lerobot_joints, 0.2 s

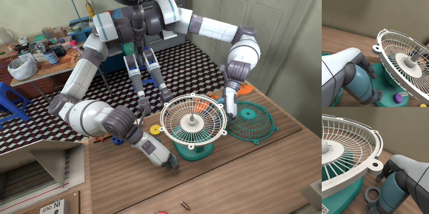R joints 100 42 -53 95 68 -67 35, 864 -127 852, -9 32 -94, 97 25 0, 43, tips 21 15 153, 21 101 155, 8 54 93. L joints 100 54 -63 107 80 -45 70, 792 86 878, -11 -79 -61, -98 1 17, 18, tips 21 -31 153, 23 -85 155, 9 -54 93. Torso joints 271. Base. Camera 1143 -180 1454, -67 14 -73, 35 93 -13
{"right_j1.pos": 99.5, "right_j2.pos": 42.2, "right_j3.pos": -53.5, "right_j4.pos": 94.7, "right_j5.pos": 67.6, "right_j6.pos": -67.2, "right_j7.pos": 35.2, "right_grip.pos": 36, "right_thumb_x.pos": 21.4, "right_thumb_y.pos": 14.6, "right_thumb_z.pos": 153.1, "right_index_x.pos": 21.2, "right_index_y.pos": 100.8, "right_index_z.pos": 154.7, "right_middle_x.pos": 8.3, "right_middle_y.pos": 54.4, "right_middle_z.pos": 92.9, "left_j1.pos": 100.2, "left_j2.pos": 53.8, "left_j3.pos": -63.3, "left_j4.pos": 107.0, "left_j5.pos": 80.1, "left_j6.pos": -45.1, "left_j7.pos": 69.5, "left_grip.pos": 15, "left_thumb_x.pos": 21.1, "left_thumb_y.pos": -30.9, "left_thumb_z.pos": 153.4, "left_index_x.pos": 22.6, "left_index_y.pos": -85.3, "left_index_z.pos": 155.0, "left_middle_x.pos": 8.8, "left_middle_y.pos": -54.1, "left_middle_z.pos": 93.1, "t1.pos": 271.5, "forward.pos": 0.0, "left.pos": 0.0, "turn_left.pos": 0.0}

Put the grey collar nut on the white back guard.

{"right_j1.pos": 98.5, "right_j2.pos": 42.2, "right_j3.pos": -53.6, "right_j4.pos": 94.6, "right_j5.pos": 67.0, "right_j6.pos": -66.2, "right_j7.pos": 35.0, "right_grip.pos": 36, "right_thumb_x.pos": 21.4, "right_thumb_y.pos": 14.2, "right_thumb_z.pos": 153.1, "right_index_x.pos": 21.0, "right_index_y.pos": 100.8, "right_index_z.pos": 154.7, "right_middle_x.pos": 8.0, "right_middle_y.pos": 54.4, "right_middle_z.pos": 92.3, "left_j1.pos": 100.2, "left_j2.pos": 53.8, "left_j3.pos": -63.3, "left_j4.pos": 107.0, "left_j5.pos": 80.1, "left_j6.pos": -45.1, "left_j7.pos": 69.5, "left_grip.pos": 16, "left_thumb_x.pos": 21.2, "left_thumb_y.pos": -30.8, "left_thumb_z.pos": 153.4, "left_index_x.pos": 22.5, "left_index_y.pos": -85.1, "left_index_z.pos": 155.0, "left_middle_x.pos": 8.7, "left_middle_y.pos": -54.2, "left_middle_z.pos": 93.3, "t1.pos": 271.5, "forward.pos": 0.0, "left.pos": 0.1, "turn_left.pos": 0.0}
